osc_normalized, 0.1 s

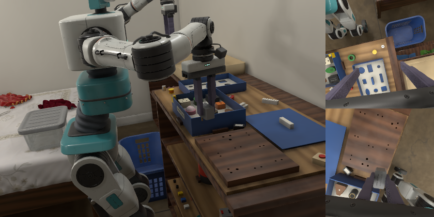R 366 -270 143, 1 0 -100, -97 -25 -1, 31. L 369 391 290, 0 0 -100, 0 100 0, 128. Base. Camera 132 -1187 510, 10 93 -35, 99 -14 -10

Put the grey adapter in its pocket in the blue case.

[0.000, 0.052, 0.009, -0.007, 0.000, 0.285, 0.66, 0.000, 0.000, 0.000, 0.000, 0.000, 0.000, -1.00, 0.000, 0.000, 0.000]
